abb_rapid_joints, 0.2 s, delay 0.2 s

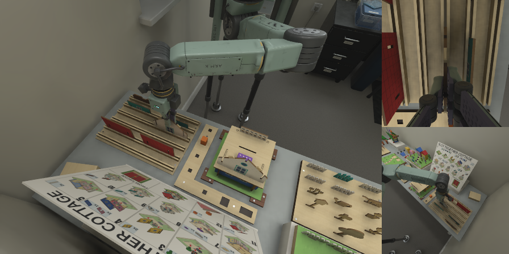R joints -45 107 86 106 73 89 29, 695 -84 89, 0 0 -100, -100 1 0, 3. Torso joints 607. Base. Camera 1004 153 621, -50 -24 -83, -43 90 -1
MoveAbsJ [-44.8,106.9,85.6,106.1,72.6,89.5,28.7], vmax, fine, tool0;
g_MoveTo 2.9;
Set_torso [607.3];
Set_base [0.0,0.0,0.0];

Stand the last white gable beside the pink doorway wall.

MoveAbsJ [-48.1,109.5,81.1,103.9,68.9,93.5,32.5], vmax, fine, tool0;
g_MoveTo 0.0;
Set_base [-0.1,0.0,0.0];
